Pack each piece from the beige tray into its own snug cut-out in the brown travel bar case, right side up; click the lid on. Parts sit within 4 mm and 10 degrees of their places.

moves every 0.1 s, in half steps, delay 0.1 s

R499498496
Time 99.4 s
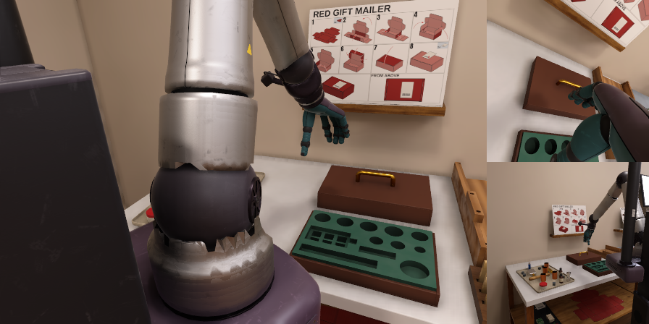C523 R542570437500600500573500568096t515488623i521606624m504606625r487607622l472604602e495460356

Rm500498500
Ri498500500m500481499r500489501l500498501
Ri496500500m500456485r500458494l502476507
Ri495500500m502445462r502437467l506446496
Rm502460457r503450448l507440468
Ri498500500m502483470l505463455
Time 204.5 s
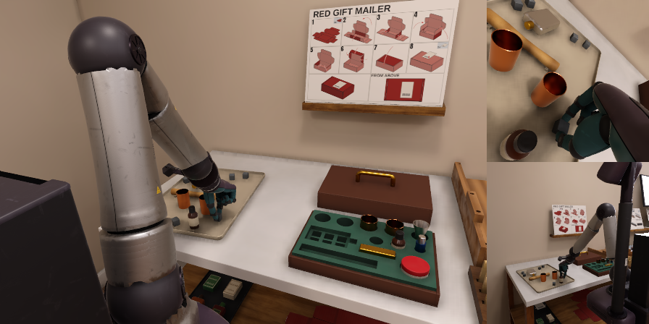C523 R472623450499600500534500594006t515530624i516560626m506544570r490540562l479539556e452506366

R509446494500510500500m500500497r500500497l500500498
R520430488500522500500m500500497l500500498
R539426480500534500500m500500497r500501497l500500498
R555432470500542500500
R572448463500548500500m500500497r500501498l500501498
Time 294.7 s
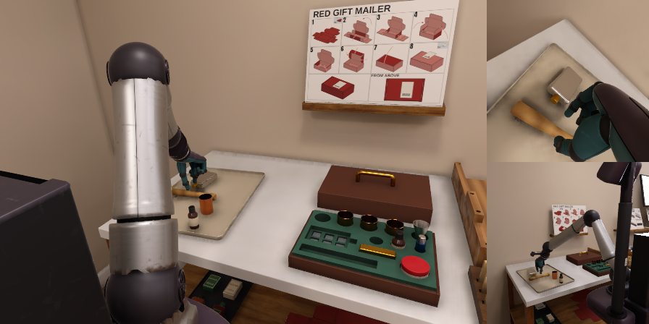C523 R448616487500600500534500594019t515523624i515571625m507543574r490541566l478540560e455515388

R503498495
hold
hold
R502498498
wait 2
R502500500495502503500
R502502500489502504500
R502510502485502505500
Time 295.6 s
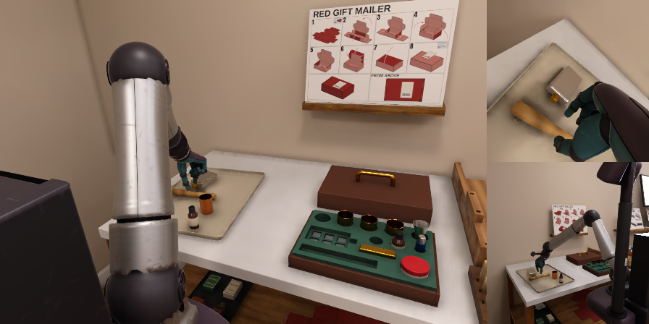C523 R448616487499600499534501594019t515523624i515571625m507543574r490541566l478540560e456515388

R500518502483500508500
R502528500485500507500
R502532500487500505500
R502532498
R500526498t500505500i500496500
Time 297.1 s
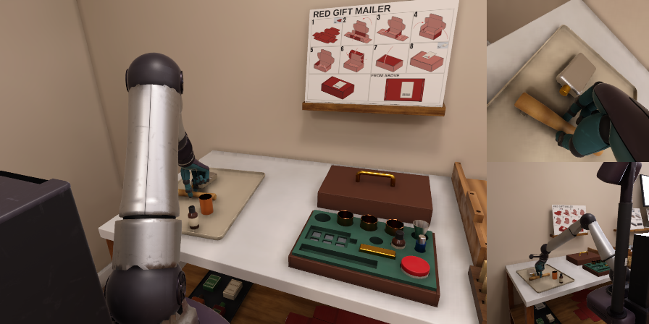C523 R448624487495599487535514593007t515531624i515562625m507544574r490541566l478540559e459519395

R500490498t501512497i502490497m500500497
R500478498502500502500m500500497r500500497l501500497
R503456495i501489497m500500497r500500497
R508432490504502499500m500500497l500500498
R522416477m500500497r500500497l500500498
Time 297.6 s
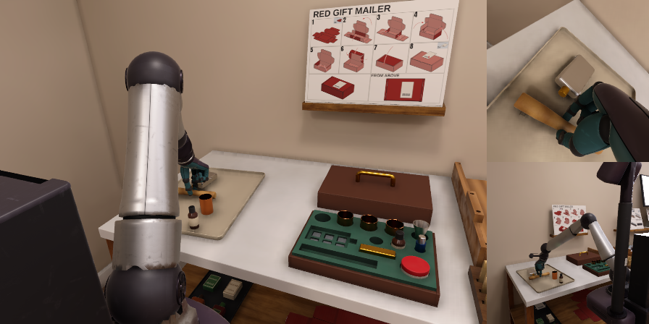C523 R448621487495599488535513593005t515533624i516562625m507544569r490540562l479540555e459517392

R542412457
R564420434502502500500i502490497m500500497r500501497l500501498
R583436417504502499500
R595456405m500500497r500501498l500501498
R602472399504502499500
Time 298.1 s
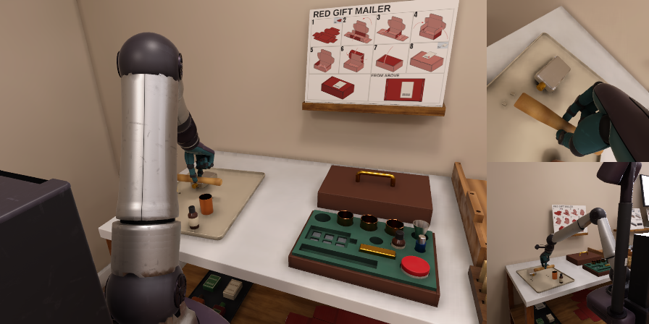C523 R459606477496599490536511593005t515533624i516561625m507544565r490541558l478541553e463509375

R603484397502504498500
R605490395502504498500m500501498r500501499l500501499
R603494395
R605494395502502500500
R605496395504502499500r499501499
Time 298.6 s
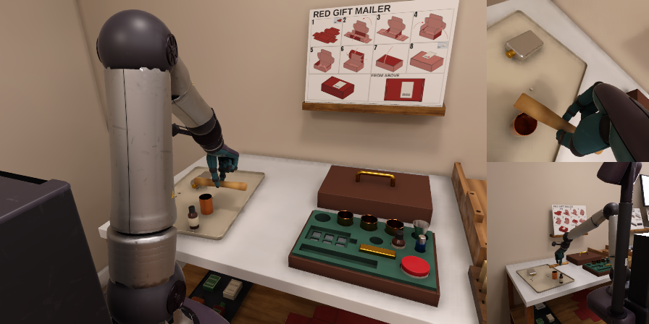C523 R479603457496600492538509592005t515533624i516561625m507545562r490542556l478542551e464504357

R605494395504504499500
R605494395
R605494397502504498500
R605496395502502498500
R605496395504502497500
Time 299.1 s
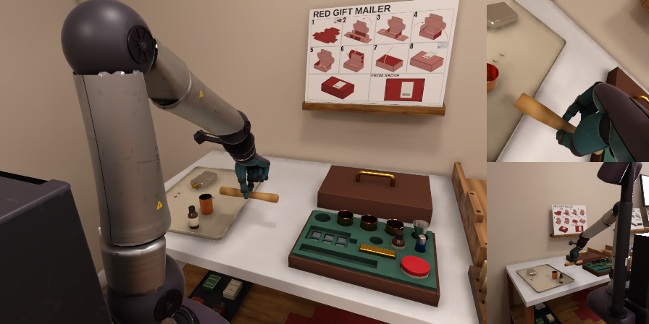C523 R500602437497600494540507591005t515533624i516561625m507545562r489543556l478542551e459502345

R605496395
R605494397504502497500
R605494397
R605496397502504498500
R603502397
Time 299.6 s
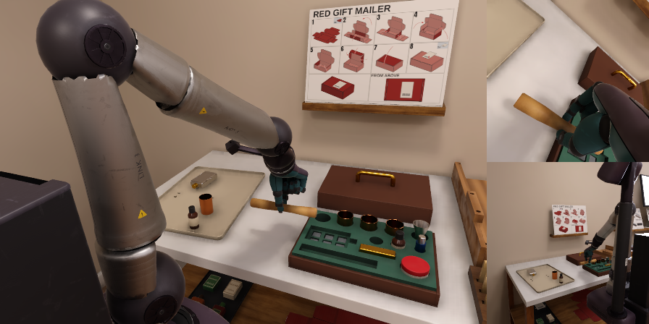C523 R521601416498600497542504591005t515533624i516561625m507545562r489543556l478542551e457502343

R603508397502502498500
R595518405504502499500
R585530415
R564542436504502497500
R540550457
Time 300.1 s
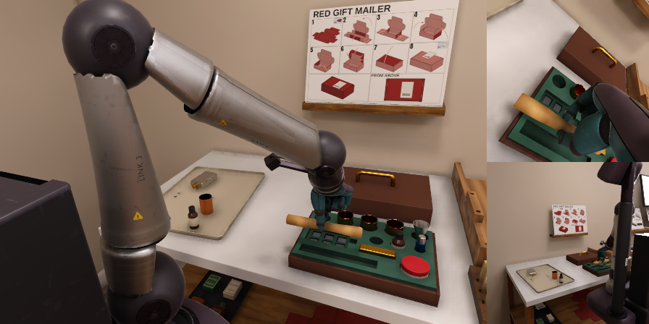C523 R540604398498600499543502590005t515533624i516561625m507545562r489543556l478542551e466503347

R520546478502502498500
R506534491502502498500t502511497
R501520496
hold
hold
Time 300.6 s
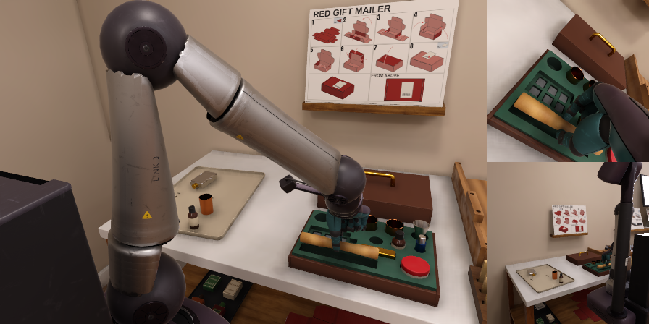C523 R544612394500600500544500590005t516533624i516561625m507545562r489543556l478542551e471503348

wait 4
R498500500
hold
hold
R498500500
hold
hold
R500504498
R500510498e511502494
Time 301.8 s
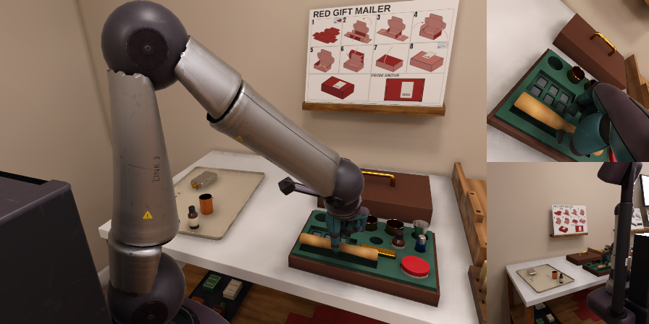C523 R544612394500600500544500590005t516533624i516561625m507545562r489543556l478542551e471503349

R502514498
R502514498
R502514500502500500500
R500514500
R500512500
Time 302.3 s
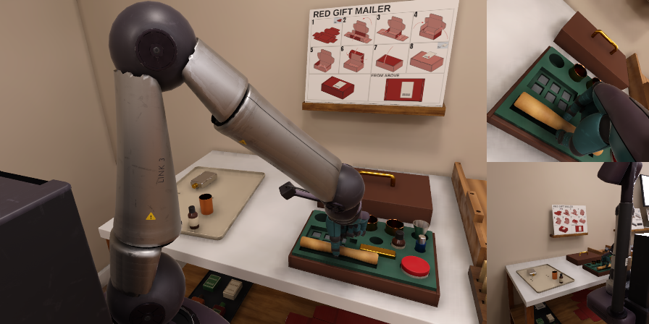C523 R544615394500600500544500590005t516533624i516561625m507545562r489543556l478542551e474504348

R498510500
R498506498
hold
R500500498
hold
hold
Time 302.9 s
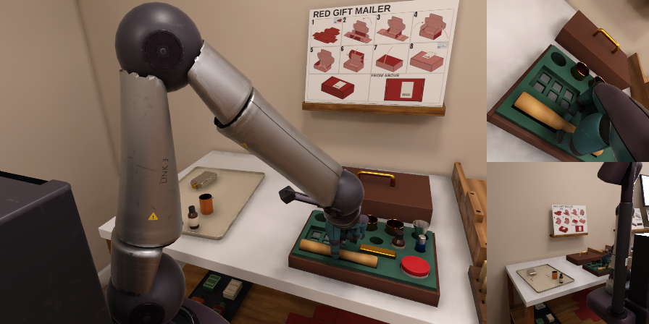C523 R544617394500600501544500590005t516533624i516562625m507545562r489543556l478542551e475504348

Rt501505499i500495499
Rt499500500i499500500
Rt500498500i500502500
Rt500496500i500504500
Ri500505500
hold
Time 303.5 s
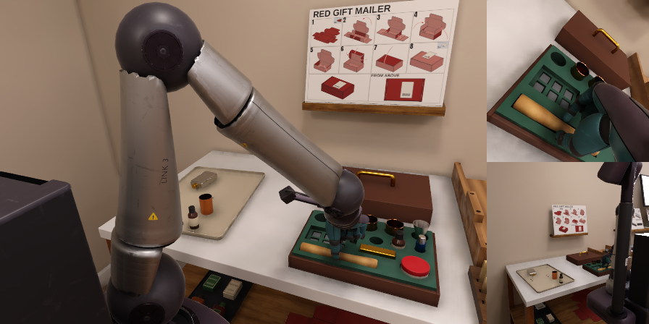C523 R544617394500600501544500590009t516530624i516564625m507545562r489543556l478542551e475504348

Rt500498500i500502500
Rt500498500
Rt500494500i500503500m500499505r500498503l500499501
R500498500t500495500m500498507r500498506l501498505
R500496500t499496500m499499509r501498506l500499504
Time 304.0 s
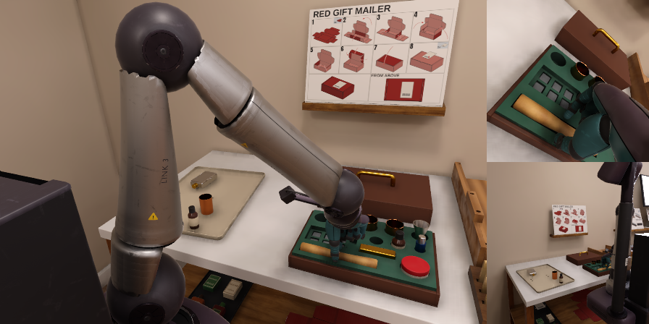C523 R544617394500600501544500590017t516524624i515569625m507544567r490541559l478541553e475504348

Rt499499500m499500506r500500503l501499505
Rt500501500m500500502r500500502l501499504
Rt500501500m500500502r500500502
Rm500500502r500499503l500499502
Rr500500502
R500498498r500500502l500500501
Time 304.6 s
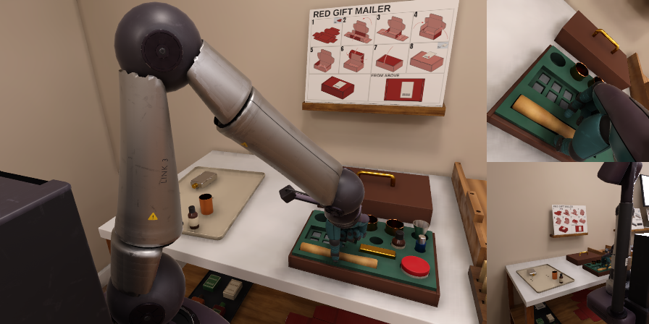C523 R544616394500600501544500590017t515524624i516570625m506543574r490540565l478539559e475504348

R500488498
R498474500500498500500
R492452510500492500500
R480438522500486500500t500494500i500506500
R461436549500476500500t500482500i500518500
R444444573500470500500t500481500i500519500
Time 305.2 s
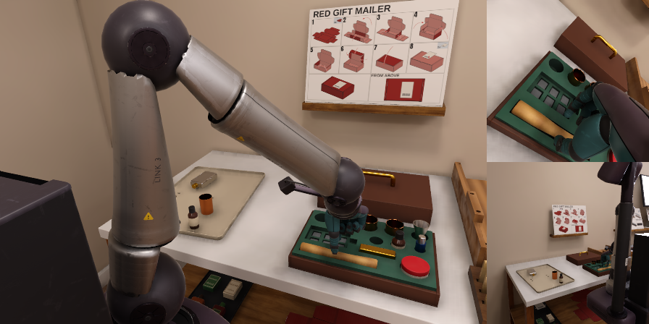C523 R543609396500600501540499592022t515521624i516574626m506543574r490540566l478539560e469503347

R426460597500464500500
R418474609500460500500
R414486616500460500500
R412494616500458500500
R410498619500458502500
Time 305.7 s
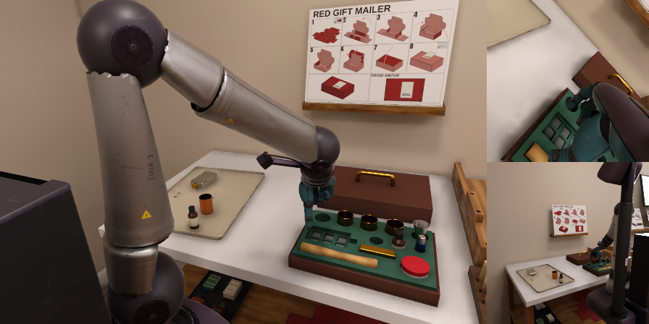C523 R528602416500600500516500599048t515504624i516590625m506543574r490540566l478539560e466503348

R410498619500458502500
R410500619502460502500
R410500617502460500500
R410500617502460500500
R412500616502460500500
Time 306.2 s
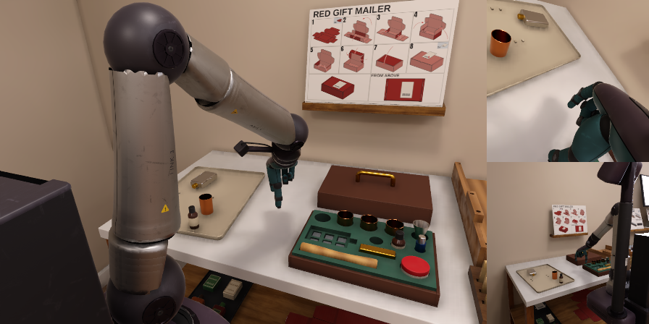C523 R510603440500600500487500599048t515504624i516590625m506543574r490540566l478539560e472504355

R412500616502460500500
R412500616502458500500
R410498617502458500500
R410498617500458502500
R412498616500460502500
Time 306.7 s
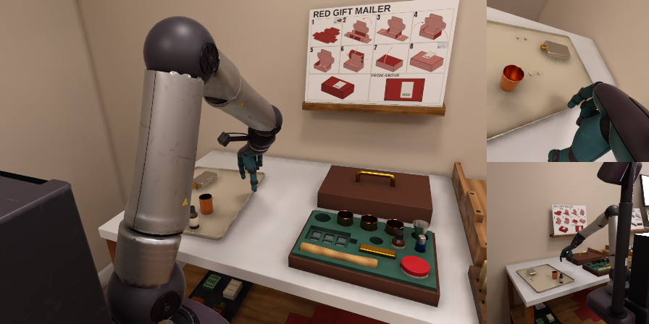C523 R493603463500600500460500592048t515504624i516590625m506543574r490540566l478539560e480509369

R412500616500460502500
R412500616502460500500
R412500616502460500500
R412500616502460500500
R412504616502460500500
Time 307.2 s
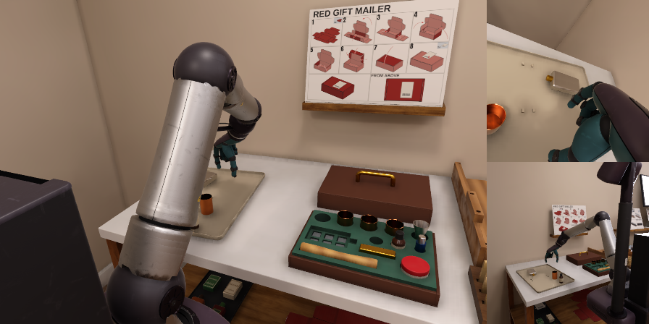C523 R475603487500600500436500577048t515504624i516590625m506543574r490540566l478539560e483520389

R411510614502460500500
R415518612502460500500
R426532597502464500500
R439546580502468502500
R462552553502478502500
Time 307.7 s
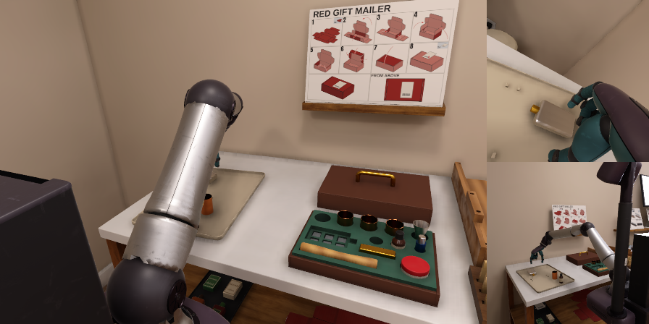C523 R458606510500600500417500556048t515504624i516590625m506543574r490540566l478539560e479541412

R479552529502486502500
R492540510
R496528501500498500500
hold
hold
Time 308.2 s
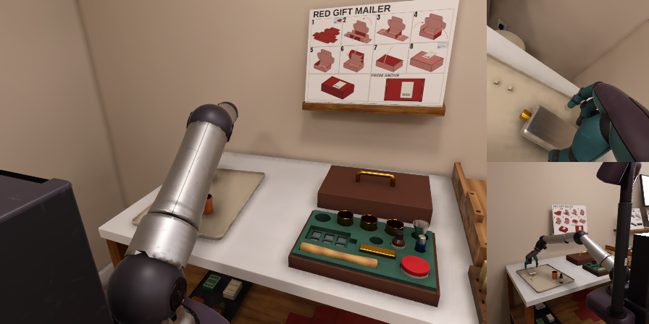C523 R454615515500600500413500549048t515504624i516590625m506543574r490540566l478539560e478549417

R502502498
hold
hold
R502498498
hold
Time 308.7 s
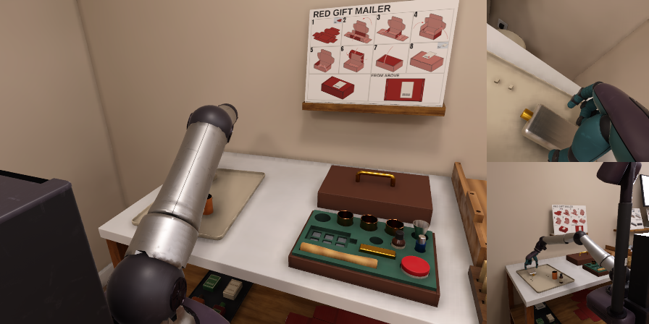C523 R454616515500600500413500550048t515504624i516590625m506543574r490540566l478539560e478549418

R502506498
R501516496
R501526496
R501530496
R500528498
R500524498t500505500i500495500
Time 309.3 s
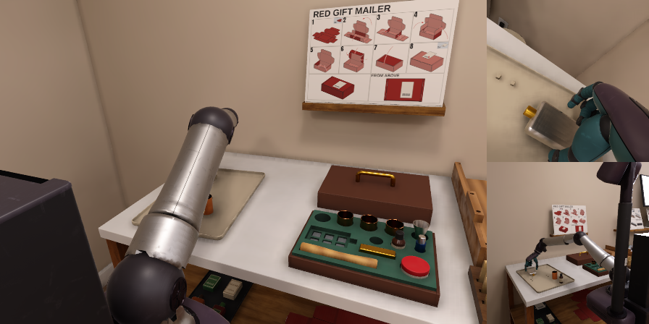C523 R454621515500600500413500550048t515504624i516590625m506543574r490540566l478539560e479550418

R500518498
R501512496t500505500i500495500
Rt500504500i500495500
Rt500504500i500495500
Rt500504500i500495500
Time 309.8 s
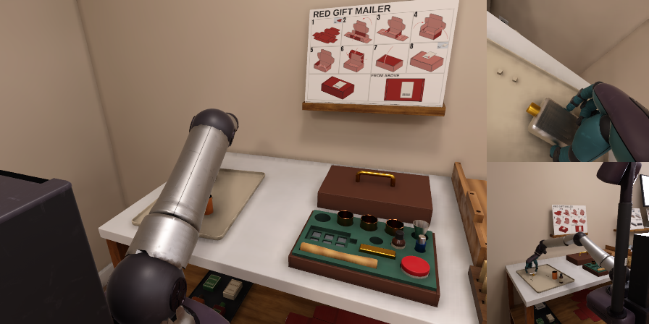C523 R454624515500600500413500550037t515510624i516582626m506543574r490540566l478539560e479551418

Rt500499500i500499500
Rt500505500i500494500r500500499
Rt501512499i501488499m500500497r500500497l501500497
Rt501518498i501483498
Rm500500497r500500497
R500498498t501519498i501482497m500500497r500500497l501500497
Rm500500497
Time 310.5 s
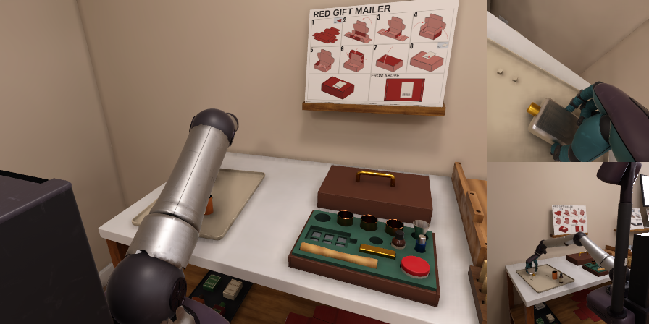C523 R454624515500600500413500550034t515512624i515580626m506543570r490540562l479539556e479551418

R500490498500502500500m500500497r500500497
R502478498i502482497m500500497r500501497l500500498
R501458496500506500500
R505440493502514500500m500500497r500501498l500501498
R508432488500528500500
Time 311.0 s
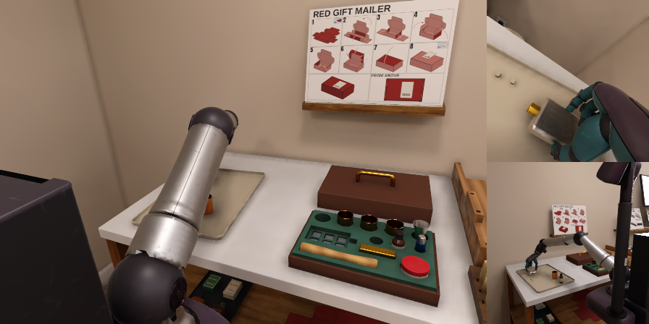C523 R454619515500600500415500552034t515512625i515580625m506543565r490541558l479540553e479548417

R515434483500540500500
R519444476500548500500m500501498r499501499l500501499
R525454470500550500500e482420444
R528460466500552500500e478424441
R531466463500552500500m500501500r500501499l500501499e474430442
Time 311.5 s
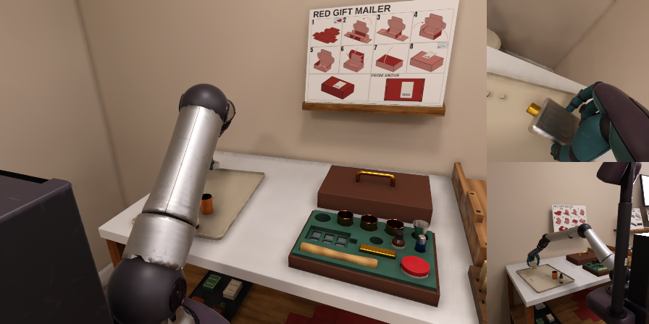C523 R458608511500600500434500575034t515512625i515580625m506544563r490542557l478541551e476533407

R535472460500552500500e472436443
R536476458500552500500
R536480456500552500500
R536482456500552500500
R538486455500552500500
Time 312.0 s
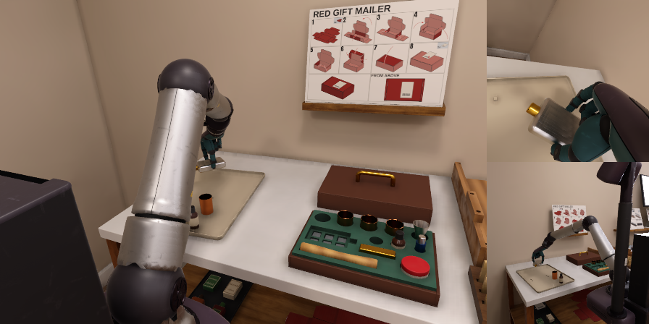C523 R465604503499600500466500594035t515512625i515580625m506545563r490542556l478542551e470521396

R538488455500552500500
R538490455500552500500
R536492456500552500500
R538494455500552498500
R538494455500552498500
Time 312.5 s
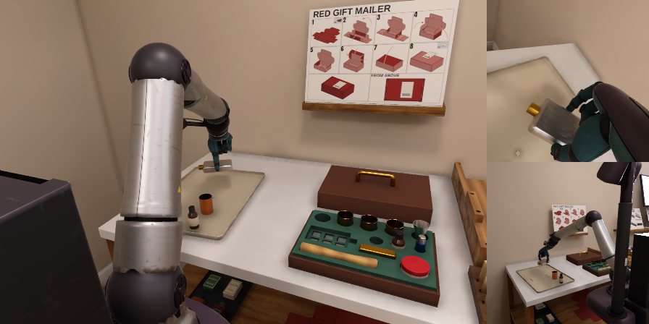C523 R472603495499600500501500600035t515512625i515580625m506545563r490542556l478542551e461514387

R538494455500552498500
R537494453500552500500
R538496455500552500500
R538496455500552500500
R538498455500552500500
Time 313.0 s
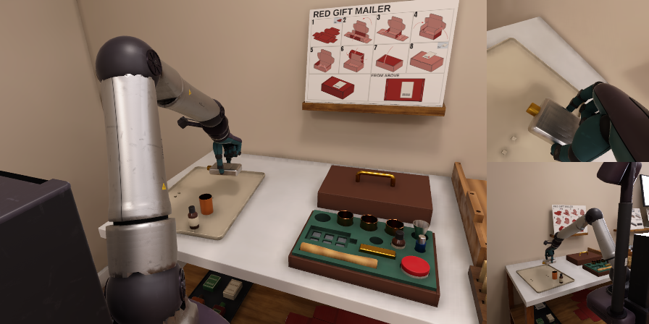C523 R479602486499600500536500593035t515512625i515580625m506545563r490542556l478542551e450512382

R538496455500552500500
R537496453500552500500
R538496455500552498500
R538496455500552498500
R538496455500552498500
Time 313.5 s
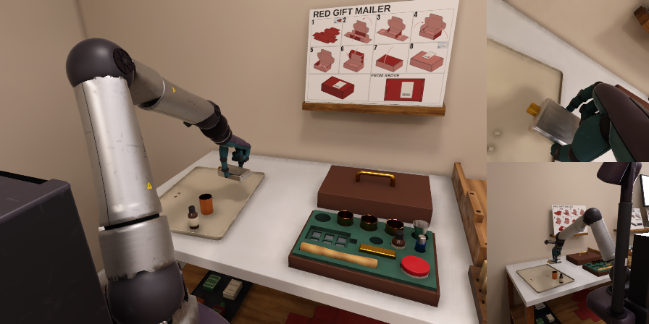C523 R487602478500600501567500574035t515512625i515580625m506545563r490542556l478542551e440512381

R538496455500552500500
R537496453498552500500e453518510
R538496455498552500500
R536498456498552500500
R536496456500552500500
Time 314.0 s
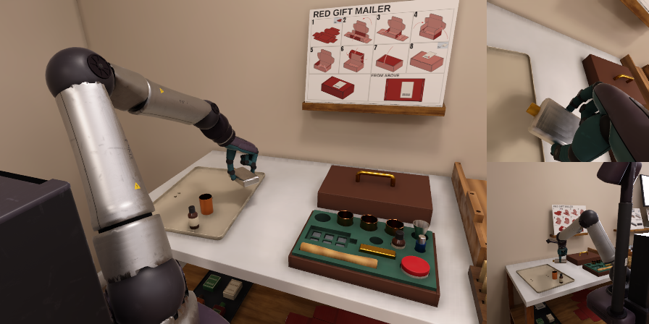C523 R494602469500600500589500546035t515512625i515580625m506545563r490542556l478542551e431516382

R538498455500552500500
R538496455500552500500
R538498455500552500500
R538496455500552500500
R537496453500552500500
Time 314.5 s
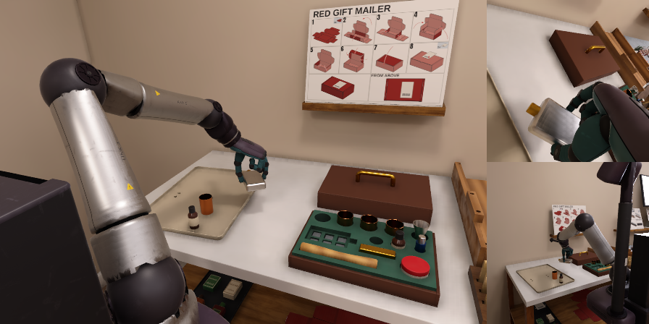C523 R501601461499600501599500511035t515512625i515580625m506545563r490542556l478542551e426520386

R538496455498552500500
R538496455498552500500
R538498455498552500500
R537498453500552500500
R538498455500552500500
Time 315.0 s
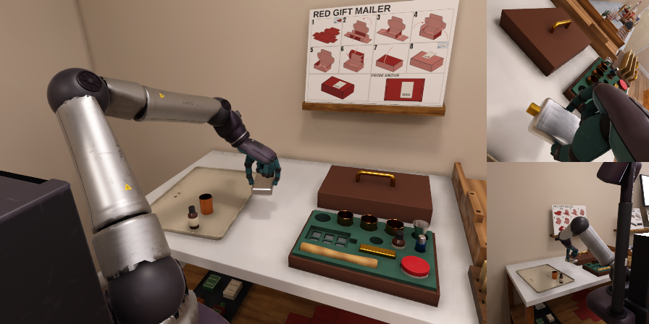C523 R509601452500600500597501475035t515512625i515580625m506545563r490542556l478542551e425524392

R538496455500552500500
R538496455500552500500
R538496455500552500500
R537498453500552500500
R538498455498552500500
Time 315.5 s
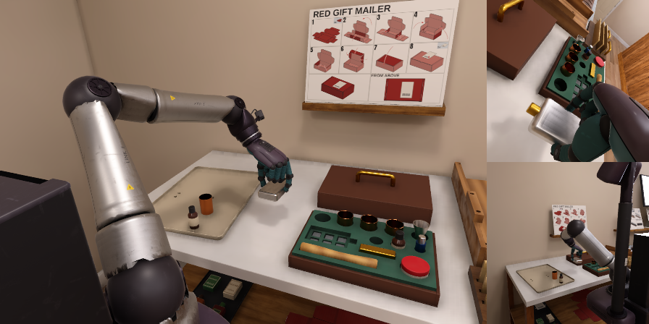C523 R516601444500600501582500443035t515512625i515580625m506545563r490542556l478542551e428528399

R538498455498552500500
R538496455500552500500
R538496455500552500500
R537496453500552500500
R538498455500552502500
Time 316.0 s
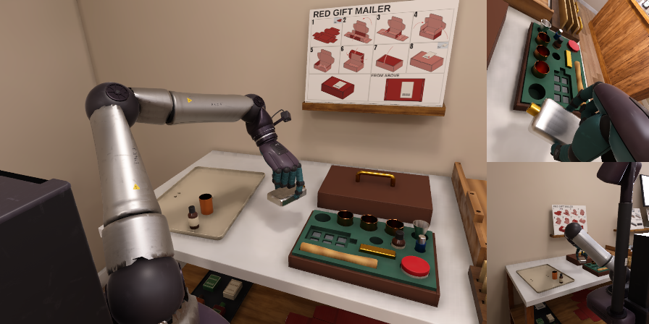C523 R523601435500600500556500417035t515512625i515580625m506545563r490542556l478542551e434533406

R537498453500552502500
R538500455500552502500
R537500453500552500500
R538502455500552500500
R538502455500552500500
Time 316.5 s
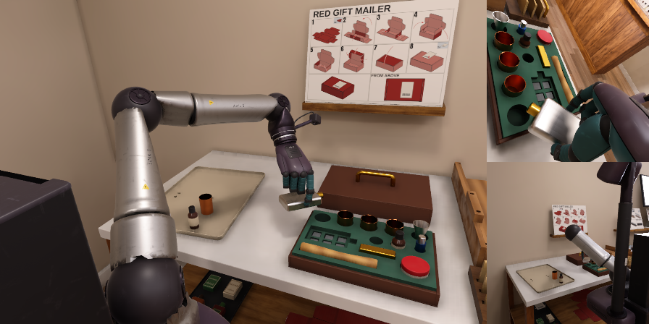C523 R531601427500600500523500403035t515512625i515580625m506545563r490542556l478542551e444536411

R533502461500544502500
hold
hold
R503498495500504500500
hold
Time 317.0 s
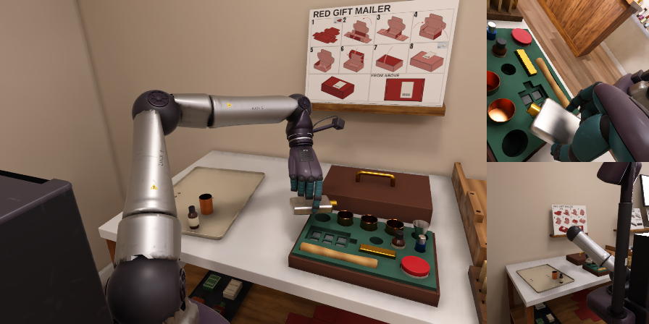C523 R535601422499600501504501400035t515512625i515580625m506545563r490542556l478542551e451538414

hold
R511502483500516500500
R523504471500532500500
R533510461500546500500
R536514458500550500500
